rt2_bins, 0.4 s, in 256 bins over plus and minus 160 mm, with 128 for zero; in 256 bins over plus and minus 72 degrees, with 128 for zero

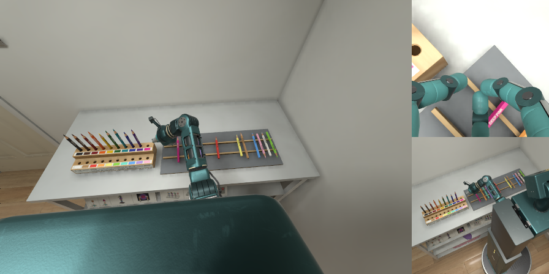R -124 570 91, -27 46 -84, 93 35 -11, 12, tips 0 -25 152, 8 5 153, -8 4 153. Base. Head 85 52. Camera 37 75 717, 5 61 -79, 100 -9 0

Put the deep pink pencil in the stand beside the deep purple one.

0 163 118 124 91 98 108 234 128 128 128 128 128 128 128 128 128 128 128 128 128 128
